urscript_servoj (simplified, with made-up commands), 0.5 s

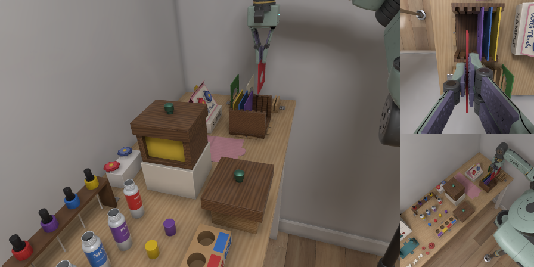R joints 96 112 -69 97 119 -106 100, 569 -295 234, 0 5 -100, 100 0 0, 2. Torso joints 618. Base. Camera 426 545 497, 35 -77 -53, -93 -36 -9
servoj([1.6672, 1.9572, -1.2094, 1.6890, 2.0703, -1.8455, 1.7483])
rq_move(250)
set_torso([0.618])
set_base([0.000, 0.000, 0.0000])

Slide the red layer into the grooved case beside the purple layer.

servoj([1.6208, 1.9193, -1.2199, 1.8005, 2.0611, -1.7893, 1.8834])
rq_move(254)
